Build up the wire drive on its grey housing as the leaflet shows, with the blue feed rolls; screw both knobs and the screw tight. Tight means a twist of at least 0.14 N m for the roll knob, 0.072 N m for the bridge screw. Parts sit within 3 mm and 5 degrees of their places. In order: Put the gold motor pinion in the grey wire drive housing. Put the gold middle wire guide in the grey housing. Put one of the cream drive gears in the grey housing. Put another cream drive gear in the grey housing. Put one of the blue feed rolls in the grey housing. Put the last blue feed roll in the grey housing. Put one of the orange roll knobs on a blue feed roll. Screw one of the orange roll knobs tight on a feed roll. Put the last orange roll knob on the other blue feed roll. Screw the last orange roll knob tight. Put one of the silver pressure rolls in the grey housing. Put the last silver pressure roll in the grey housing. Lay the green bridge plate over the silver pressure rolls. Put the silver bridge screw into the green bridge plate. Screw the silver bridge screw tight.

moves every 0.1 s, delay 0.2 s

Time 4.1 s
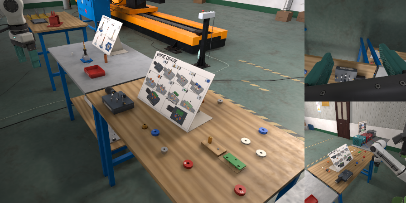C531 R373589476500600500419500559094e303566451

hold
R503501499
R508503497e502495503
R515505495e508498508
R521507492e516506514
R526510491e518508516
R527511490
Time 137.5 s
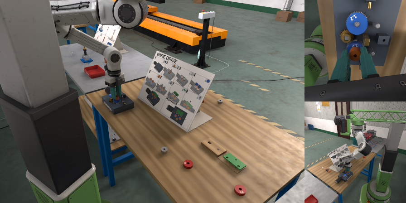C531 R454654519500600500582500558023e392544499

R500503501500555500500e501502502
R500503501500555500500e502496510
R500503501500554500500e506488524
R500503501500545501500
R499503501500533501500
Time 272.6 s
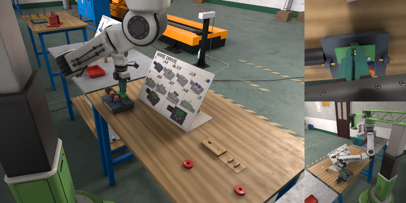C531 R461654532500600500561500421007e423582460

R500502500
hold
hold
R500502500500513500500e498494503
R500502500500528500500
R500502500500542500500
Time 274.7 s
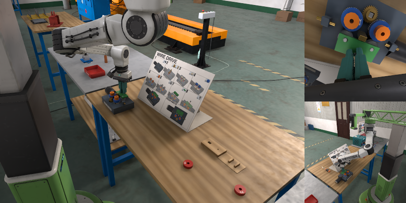C531 R462655532500600500414500551007e419562470

R500502499500555500500e501490506
R500501499500555500500
R500501499499555501500
R500501499499555501500
R500501499500555500500
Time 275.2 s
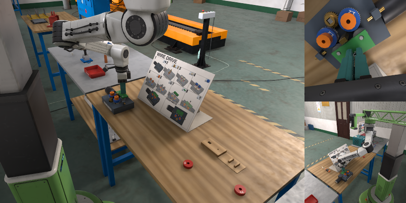C531 R462655532500600500507500600007e419556474

R500501499500555499500e501494504
R499501499499555500500
R499501499499555500500
R499501499500555500500e501494504
R499501499500553500500
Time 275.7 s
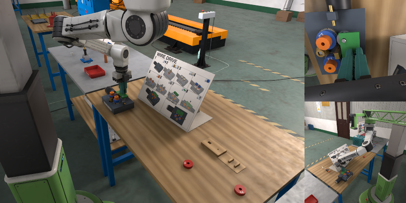C531 R462655532500600500583500556007e420554475

R499501499500544500500
R499501499499533501500
R499501499499519501500
hold
R499501499500501500500
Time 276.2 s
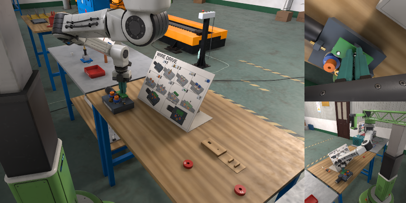C531 R462655532500600500597500475007e420552476

hold
R499501499500500500514
R499501499500500500506
hold
hold
hold
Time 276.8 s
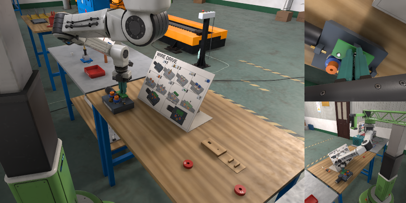C531 R462655532501600500595500469007e420552476

R500501500
R500500500500498500500
R500499500500486500500
R500499500500473500500e501501501
R500500500500460500500
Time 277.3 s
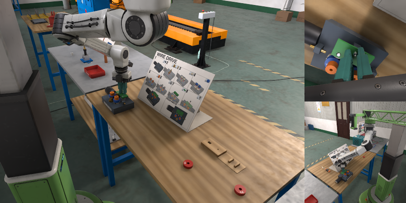C531 R461655532500600500597500477013e420552476

R500500500500452500500
R500500500500448500500e500504499
R501500500500448501500
R501499500500448501500
R500499499501447500500
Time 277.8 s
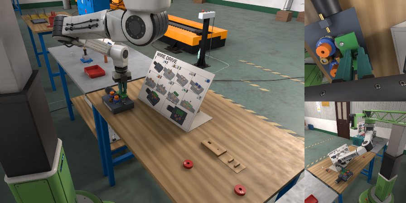C531 R461655532500600500581500559013e420554475

R499500500501447500500e499505496
R500500500500448500500
R501500500500448500500
R500500500500447500500
R500500500500447500500e500507497
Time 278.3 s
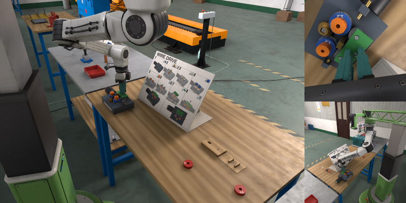C531 R462655532500600500497500600013e419557473

R500500500500448500500
R500500500500448501500
R500499500500447501500e500507496
R500499500501447500500
R500500500501448500500
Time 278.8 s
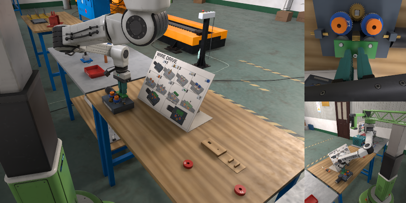C531 R462655532500600500416500554013e419562471

R500500500500448500500e500508495
R500500500500448500500
R500500500500447500500
R501500499500447500500
R500500500500447500500e501510494
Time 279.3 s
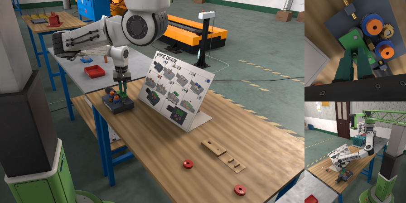C531 R462655532500600500408500461013e419567467

R500500500501448500500
R500499500501448501500
R501500500500448500500e503513494
R500500500500447500500
R500500500500447500500
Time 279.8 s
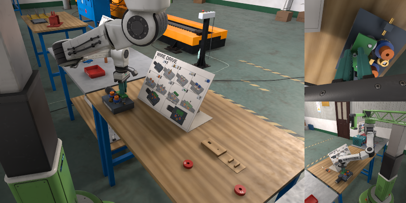C531 R462655532500600500480500402013e420574464

R500499500500448500500e505515493
R500499500501450500500
R500500500501457501500
R501500500500468500500e504509497
R500500500500483500500
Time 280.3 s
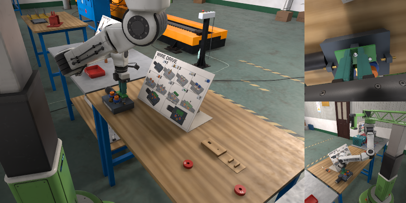C531 R462655532500600500566500425013e423582460

R500500500500494500500
hold
R500499500500500500487
hold
hold
R500500500
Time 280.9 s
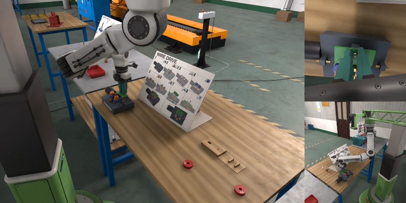C531 R462655532500600500577500436013e424583460

hold
hold
hold
hold
R500500500500514500500
R500500500500529500500
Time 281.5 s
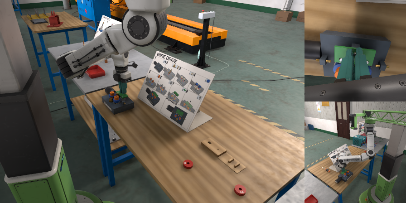C531 R462655532500600500577500436007e424583460

R500500500500541500500e495486507
R500500500500548500500
R500500500499551500500
R500500500499552500500e496484509
R500500500500553500500
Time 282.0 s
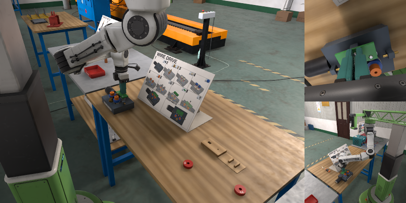C531 R462655532500600500522500403007e421577463

R500500500500553500500
R500500499500552500500e497485508
R500500499500552500500
R500500499499553500500
R500500499499553501500
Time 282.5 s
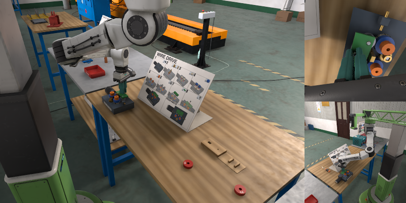C531 R462655532500600500432501426007e419569466

R500500499500552500500e499487508
R500500499499552500500
R500500499499552500500
R500500499500553500500
R500500499500553500500e500490506
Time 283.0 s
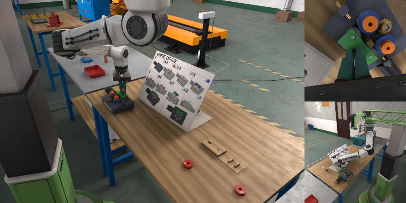C531 R462655532500600500401500515007e419563470

R500500499499553501500
R500500499499552501500
R500500499500552500500
R500500499500553500500e501492505
R499500499499553500500
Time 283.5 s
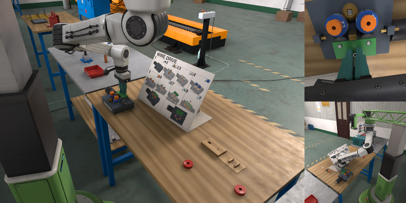C531 R462655532500600500456500590007e419559472

R499500499499552500500
R499500500500552500500e501492505
R500500500500553500500
R500500500500553500500
R500500500500553500500
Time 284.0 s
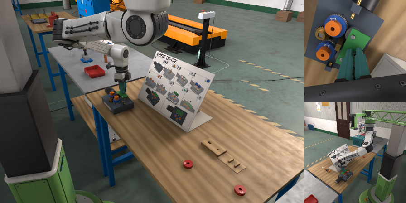C531 R462655532500600500550500587007e420555475

R500500500500552500500e501493504
R500500500500552500500
R500500500500551500500
R500500500500543500500
R500500500500532500500
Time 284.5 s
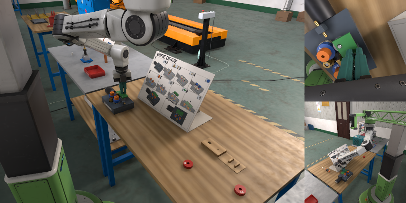C531 R462655532500600500600500508007e420552476

R500500500500517500500
R500500500500506500500
hold
hold
R500500500500500500514
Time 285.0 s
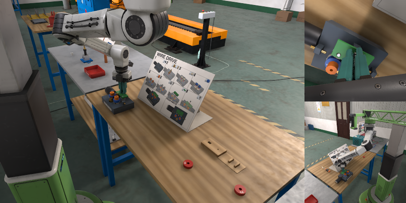C531 R462655532500600500595500469007e420552476

R500500500500500500506
hold
hold
R500500500500497500500
R500500500500486500500e501498502
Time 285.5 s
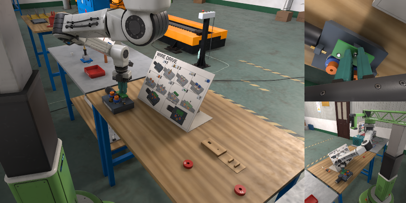C531 R462655532500600500595500469017e420552476

R500500500500473500500
R500500500500460500500
R500500499500452500500
R500499500500449501500e499502498
R500500499500448501500
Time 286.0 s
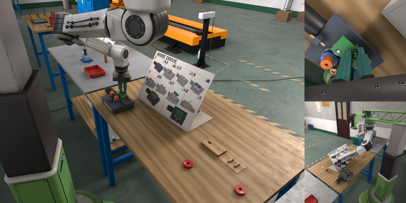C531 R462655532501600500599500515013e420553476

R500500500500447500500
R500500500501447500500e499506496
R500499500501448500500
R501500500500448500500e500505498
R500500500500447500500
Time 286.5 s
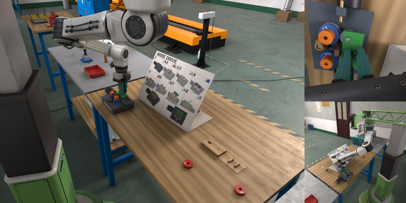C531 R462655532500600500544500590013e419556474

R500500500500447500500
R499500499500448500500e499506496
R500500500500448500500
R500499500500447501500
R500500499500447500500
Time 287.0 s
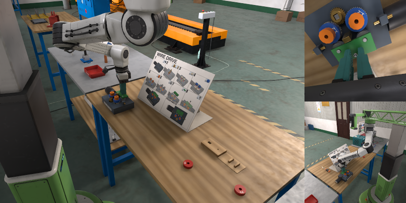C531 R462655532500600500451500587013e419559472

R500500500501448500500e500508495
R500500500500448500500
R500499500500447500500
R500500500500447500500e501510495
R500500500500448501500
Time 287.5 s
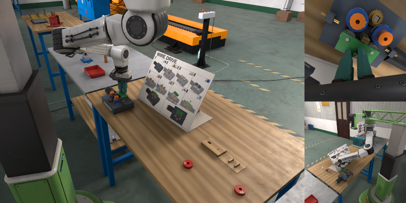C531 R462655532500600500400500508013e419565469

R500500500500448500500
R500500500501447500500e501512493
R500500500501447500500
R500500500500448500500
R501500499500448500500e503512495
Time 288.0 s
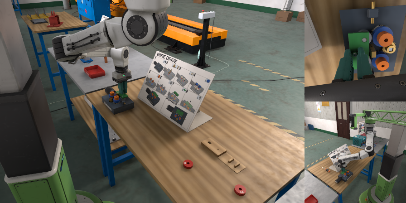C531 R462655532500600500437500422013e420571465

R500499500500447501500
R500500500500447500500
R500500500501448500500e504515492
R500500500501450500500
R500500500500458500500
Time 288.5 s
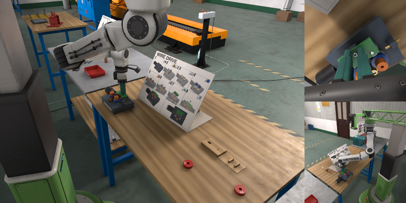C531 R462655532500600500529500404013e422578462

R500500500500468500500e504508497
R500499500500482501500
hold
hold
R500500500500500500487
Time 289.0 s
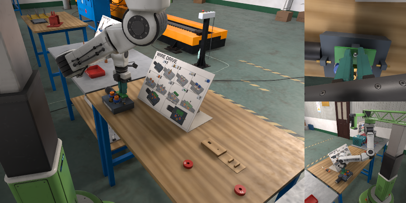C531 R462655532500600500577500436013e423582460

hold
hold
hold
hold
hold
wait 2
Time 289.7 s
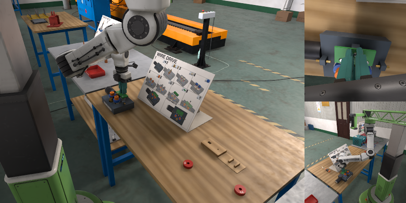C531 R462655532500600500577500436008e423582460

R500500500500514500500
R500500500500529500500
R500500500500541500500e495488505
R500500500500548500500
R500500500499551500500e494483508
R500500500499552500500
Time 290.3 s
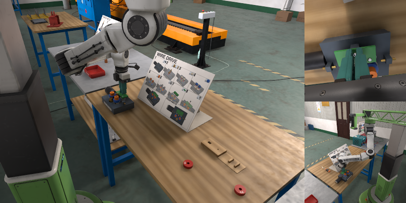C531 R462655532500600500540500408008e422578462

R500500500499553500500
R500500500500553500500e497485507
R500500500500552500500
R500500500500552500500
R500500500499552500500e498487507
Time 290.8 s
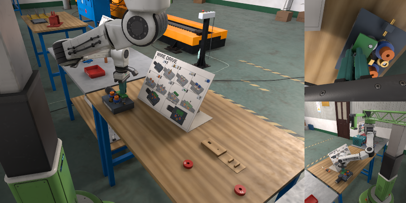C531 R462655532500600500447500415008e420570466

R500500499499553500500
R500500499500553500500
R500500499500552500500e499488506
R500500500499552500500
R500500499499553500500
